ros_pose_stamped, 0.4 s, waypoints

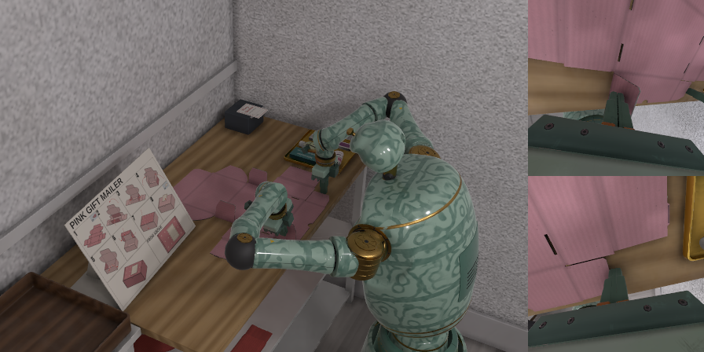R 456 -247 812, 0 -4 -100, -1 -100 4, 0. L 456 57 846, 0 -40 -92, -1 -92 40, 0. Base. Camera -324 1626 2276, 39 -72 -57, -88 -48 1
right_pose: {position: {x: 0.4558, y: -0.2467, z: 0.8123}, orientation: {x: 1.000, y: -0.003, z: 0.001, w: 0.022}}
right_gripper: {position: 0.0000}
left_pose: {position: {x: 0.4561, y: 0.0569, z: 0.8465}, orientation: {x: 0.979, y: -0.005, z: -0.001, w: 0.203}}
left_gripper: {position: 0.0000}
base: {forward: 0.0000, left: 0.0000, turn_left: 0.000}

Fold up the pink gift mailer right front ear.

right_pose: {position: {x: 0.4565, y: -0.2414, z: 0.8107}, orientation: {x: 1.000, y: -0.003, z: 0.002, w: 0.015}}
left_pose: {position: {x: 0.4563, y: 0.0136, z: 0.8157}, orientation: {x: 0.994, y: -0.005, z: 0.000, w: 0.109}}
left_gripper: {position: 0.0050}
base: {forward: -0.0001, left: 0.0001, turn_left: 0.001}
